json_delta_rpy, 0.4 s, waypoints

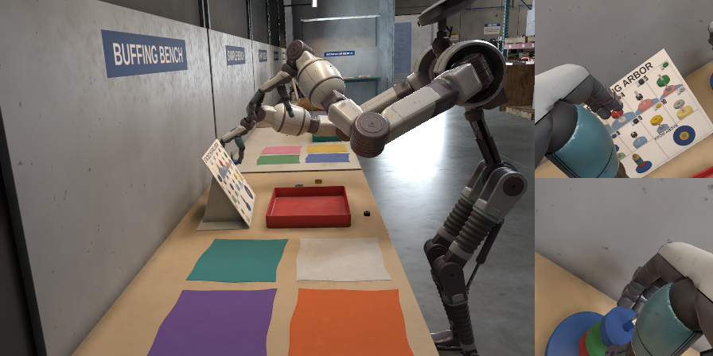R 1006 -154 136, 3 -1 -100, 100 0 3, 46, tips 21 23 153, 29 90 155, 6 90 154. L 776 151 376, 0 0 -100, -100 0 0, 119, tips 22 14 152, 30 -130 154, 6 -130 154. Base. Camera 614 2005 586, 10 -96 -24, -99 -9 -5

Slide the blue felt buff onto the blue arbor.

{"right": {"position": {"x": -0.5, "y": -0.1, "z": -10.7}, "grip": 0.26, "thumb": {"thumb_x": 1.4, "thumb_y": 14.5, "thumb_z": -2.1}, "index": {"index_x": -0.4, "index_y": -9.3, "index_z": -1.7}, "middle": {"middle_x": 0.3, "middle_y": -4.5, "middle_z": -1.2}}, "left": {"position": {"x": 0.0, "y": 0.0, "z": -0.1}}, "base": {"forward": -0.1, "left": -0.1, "turn_left": 0.0}}
